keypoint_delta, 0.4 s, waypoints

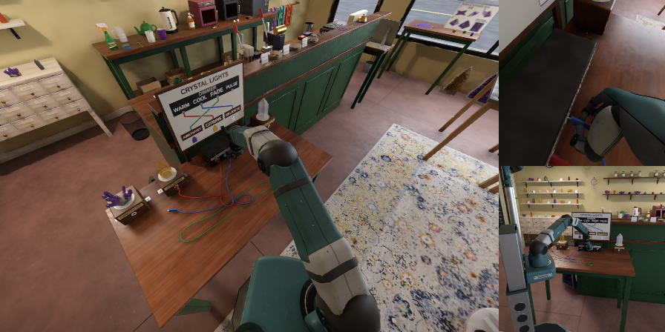R -117 726 631, -63 77 -6, 66 57 49, 1, tips 18 34 106, 20 56 108, 7 45 63. Base. Camera 1577, 0 78 62, 100 0 0

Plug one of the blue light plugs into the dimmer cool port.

R494499506503502502497497498t502516491i502483489m499500501 B500500500
